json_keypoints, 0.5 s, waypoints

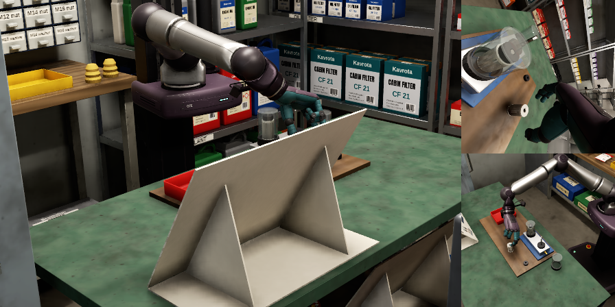R 695 1 105, 46 12 -88, -24 97 1, 67, tips 15 6 124, 24 87 125, 6 88 125, -10 40 66, -21 40 59. Base. Camera 1927 -962 629, -81 49 -34, 53 85 -3
{"arm": {"points": [640.1, -13.8, 210.8, 705.3, -41.4, 104.7, 684.7, 42.7, 105.4], "thumb": [14.9, 5.9, 124.4], "index": [24.1, 87.4, 125.0], "middle": [6.1, 87.7, 125.2], "ring": [-10.1, 40.5, 66.0], "little": [-21.3, 39.5, 59.2]}, "base": [0.0, 0.0, 0.000]}

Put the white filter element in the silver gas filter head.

{"arm": {"points": [640.5, -9.0, 200.0, 707.0, -35.3, 94.4, 684.0, 48.2, 94.6], "thumb": [14.9, 6.3, 124.2], "index": [24.1, 87.6, 125.0], "middle": [6.1, 88.1, 125.1], "ring": [-10.2, 40.5, 66.2], "little": [-21.0, 39.6, 59.3]}, "base": [0.0, 0.1, 0.000]}
